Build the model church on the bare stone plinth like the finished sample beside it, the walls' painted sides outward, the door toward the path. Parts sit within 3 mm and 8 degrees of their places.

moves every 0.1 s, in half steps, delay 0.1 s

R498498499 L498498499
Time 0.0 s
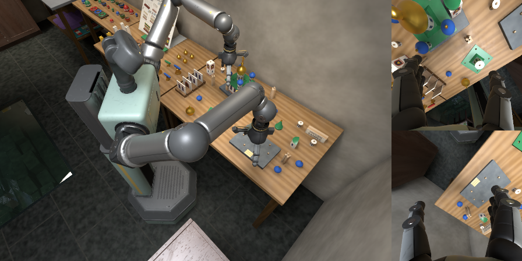C555 R548698372499600500501500600126t500425645i523574647m500574647r477574647e488613326 L530700486500600500498500400126t500576645i523426647m500426647r477426647e467615526

R498496499 L498494499
R496488498e504490502 L496486498e503488497
R496474498e504476502 L496474498e505476498
R496462498e504466502 L496464498e505464498
R496454498e503460503 L496454498e504458495
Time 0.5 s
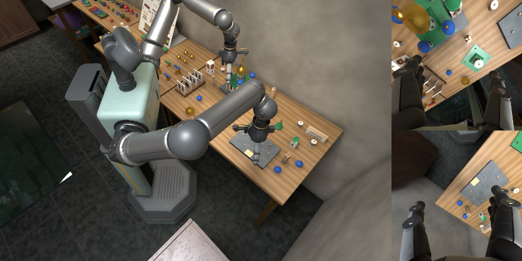C555 R548694372499600500501500600126t500425645i523574647m500574647r477574647e488611326 L530696487500600500498500400126t500576645i523426647m500426647r477426647e467612526

R499448497e500456506 L499446497e503454493
R499450497e501458507 L499450497e502456494
R498458499e503462503 L498458499e504460495
R498460499e503462503 L498458499e503460497
R496462498e504462502 L498460499e505462498
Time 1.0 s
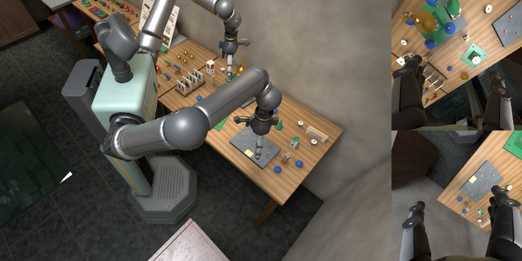C555 R548682372499600500501500600126t500425645i523574647m500574647r477574647e487599326 L530683487500600500498500400126t500576645i523426647m500426647r477426647e466600525

R496458498e504462502 L496458498e505460498
R496458498e503462503 L496458498e503458497
R498458499e503460503 L496456498e504458495
R498456499e503460503 L496456498e506458496
R499458497e503460503 L499458497e505460498
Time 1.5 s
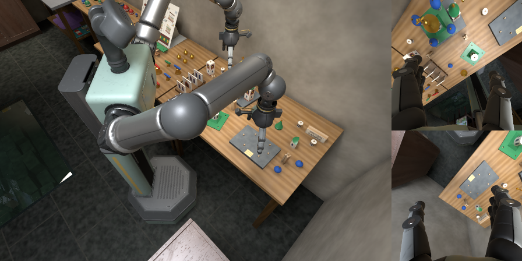C555 R548672372499600500501500600126t500425645i523574647m500574647r477574647e487588326 L530673487500600500498500400126t500576645i523426647m500426647r477426647e466589525

R497460497e503462503 L499460497e506460496
R496460498e503462503 L498460499e504460495
R496458498e503462503 L496458498e503460497
R496458498e503462503 L496458498e505460498
R496460498e506462502 L496460498e505460498
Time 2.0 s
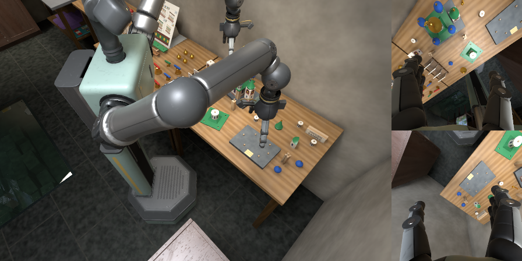C555 R548659372499600500501500600126t500425645i523574647m500574647r477574647e487577326 L530661486500600500498500400126t500576645i523426647m500426647r477426647e466578525

R498466499e506466500 L496466498e507462499
R498476499e508472501 L498474499e509470499
R498488499e506484502 L498486499
hold
hold
